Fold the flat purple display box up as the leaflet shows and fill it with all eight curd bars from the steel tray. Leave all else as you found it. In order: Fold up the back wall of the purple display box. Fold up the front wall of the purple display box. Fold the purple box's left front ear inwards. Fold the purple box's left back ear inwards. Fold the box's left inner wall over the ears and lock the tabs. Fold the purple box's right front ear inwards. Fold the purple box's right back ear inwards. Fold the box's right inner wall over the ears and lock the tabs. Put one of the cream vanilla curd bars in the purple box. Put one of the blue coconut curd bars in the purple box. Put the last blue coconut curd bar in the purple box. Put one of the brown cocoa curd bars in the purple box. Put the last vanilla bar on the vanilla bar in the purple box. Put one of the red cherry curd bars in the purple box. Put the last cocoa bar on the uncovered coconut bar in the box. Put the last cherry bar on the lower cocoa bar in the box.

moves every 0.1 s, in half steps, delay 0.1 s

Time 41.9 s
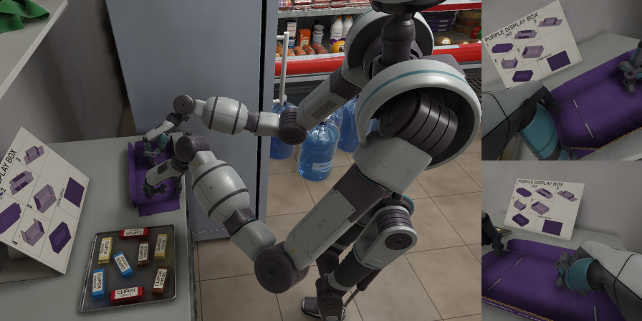C540 R417733523498589454403487479000t551599604i531567654m508543595e553708546 L431729476496599516597500525054t521493654i521392655m508446593e527708385

Rt497501499i501508503 L451502572514500504500
Ri500507503 L475502578514500504500
Ri499508503 L501502572511500505500
Ri498509503 L512500558t501499499
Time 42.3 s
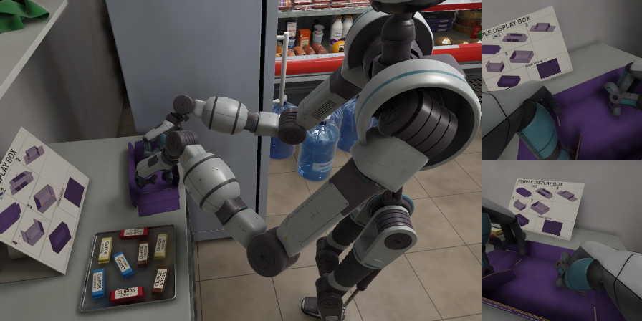C540 R417733523498589454403487479000t551599604i530567654m508543595e553708546 L424728491495597525597499524053t521492654i521392655m508446593e523706396

Ri498511503 L507492525502502501500e492496508
Ri499512503 L491478492496504498500e472480475
Ri500513503 L479460454493508497500t500501500e462470451
Ri502512503 L475452428488514497500e465468439
